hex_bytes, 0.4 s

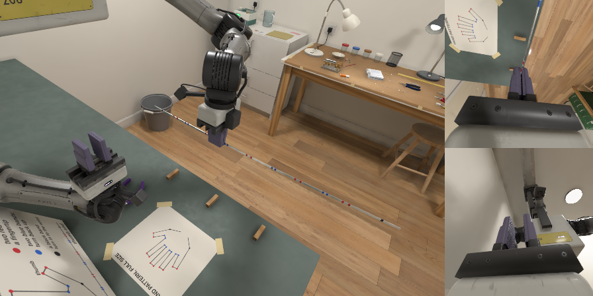R -217 313 350, 0 -100 0, 58 0 81, 20. L 21 376 474, 0 100 0, 59 0 81, 0. Camera 632, 6 65 76, 100 -9 0

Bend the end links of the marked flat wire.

7ACC0184A800800800C9D6C47A15DB800800800FFA
